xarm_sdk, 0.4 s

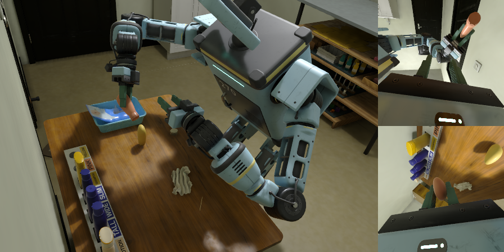R 517 -131 947, 33 52 -79, -72 -40 -56, 24. L 427 -3 1012, 1 -100 -1, 98 1 18, 44. Base. Camera 899 719 1598, -48 -61 -62, -82 57 7
right.set_servo_cartesian([517.4, -131.2, 947.3, -144.4, 14.2, -50.9])
right.set_gripper_position(187)
left.set_servo_cartesian([427.1, -3.0, 1012.3, 92.2, 79.9, 2.7])
left.set_gripper_position(337)
base.move(0.0, 0.0, 0.0)

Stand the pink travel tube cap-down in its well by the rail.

right.set_servo_cartesian([606.6, -138.5, 888.6, -156.2, -23.9, -31.0])
right.set_gripper_position(160)
left.set_servo_cartesian([427.7, -2.6, 1012.0, 269.4, 50.0, 180.0])
base.move(-0.1, 0.2, 0.0)
